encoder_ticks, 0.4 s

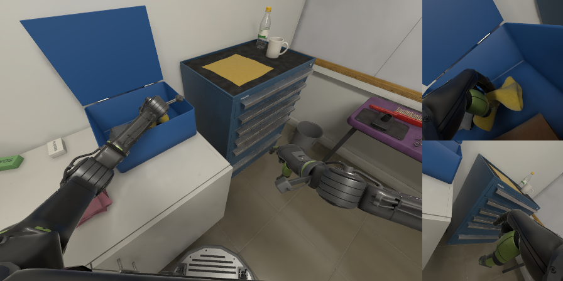R joints 43 71 -64 144 17 -65 72, 401 -198 125, 28 8 -96, 94 16 28, 54, tips 15 -1 125, 15 94 125, 7 43 74, -10 41 66, -21 39 60. L joints 52 23 -44 67 0 -77 69, 681 301 71, 21 14 -97, -73 -63 -25, 11, tips 13 -35 124, 21 -60 125, 4 -62 125, -12 -58 122, -28 -58 109. Torso joints 395. Base. Head 3 49. Camera 101 3 581, 66 3 -75, 5 -100 0
2535,2852,1320,3681,2244,1312,2862,54,15,-1,125,15,94,125,7,43,74,-10,41,66,-21,39,60,2643,2315,1548,2812,2048,1177,2838,11,13,-35,124,21,-60,125,4,-62,125,-12,-58,122,-28,-58,109,395,0,0,2048,2080,2602

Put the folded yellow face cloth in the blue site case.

2535,2852,1320,3681,2243,1312,2862,54,15,-1,125,15,93,125,7,43,74,-10,41,66,-20,39,59,2669,2288,1575,2701,2119,1215,2782,0,17,-50,118,21,-52,122,4,-59,123,-12,-56,122,-28,-58,109,395,0,0,2048,2079,2602
